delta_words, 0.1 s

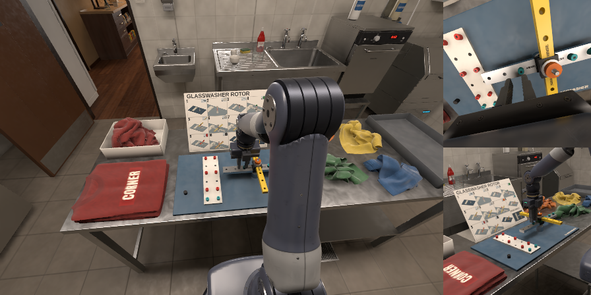R 90 602 493, 0 100 0, 100 0 10, 22. Base. Head -6 45. Camera 706, 0 71 71, 100 0 0

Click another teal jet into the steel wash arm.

R left 37 down 5 near 40 B500500500
